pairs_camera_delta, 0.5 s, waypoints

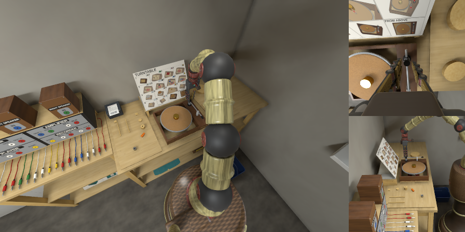R 130 -149 1027, 0 60 80, 90 -35 26, 31. Base. Camera 900, 0 -59 -81

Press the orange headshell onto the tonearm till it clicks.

position x=-63 y=+27 z=-39 rotation rx=+0.5 ry=-11.8 rz=-15.8 | base forward=+0 left=+0 turn_left=+0.0
